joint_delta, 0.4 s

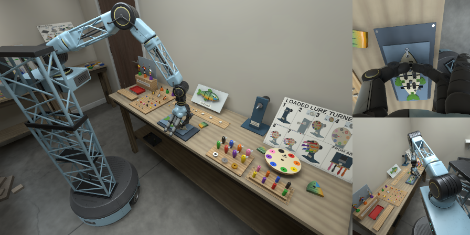R joints 79 65 -10 85 17 31 124, 106 -740 46, -1 0 -100, -73 68 0, 4, tips 0 -16 158, 30 117 164, 0 11 160, -30 116 164. Torso joints 745. Base. Camera -779 -884 773, 79 16 -59, 17 -98 -4

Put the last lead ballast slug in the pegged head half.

R499502501501501496500496t500501499i500504497m500498499r500505496 B500500500
